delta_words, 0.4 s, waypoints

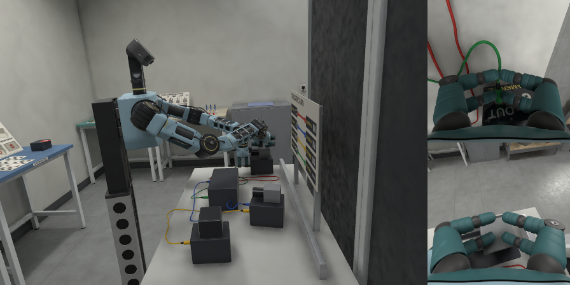R 244 430 1485, 25 60 76, 95 0 -31, 8, tips 19 -12 109, 19 12 109, -19 12 109, -19 -13 109. L 119 548 1455, 1 99 16, 10 -16 98, 0, tips 19 7 109, 19 -7 110, -19 -10 107, -19 10 107. Base. Camera 1434, -2 26 97, 100 8 0

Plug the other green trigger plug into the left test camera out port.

R down 7 near 1 tipaway 0 open 1t500500500i500500500m500502502r500498504 L left 10 up 19 near 5 ccw 3 open 16t500509500i500491499m500494502r500506502 B500500500
